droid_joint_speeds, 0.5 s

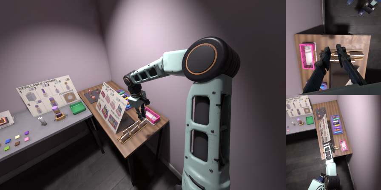R joints 19 31 47 102 -35 65 -10, 487 89 248, 0 -18 -98, -79 60 -11, 20. Torso joints 408. Base. Head -5 35. Camera 8 128 761, 81 -7 -58, -8 -100 0

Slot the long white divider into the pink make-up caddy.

[-0.46, 0.34, -0.02, -0.22, -0.52, 0.19, -0.55, 0.86, 0.000, 0.000, 0.000, 0.000, 0.00, 0.00]
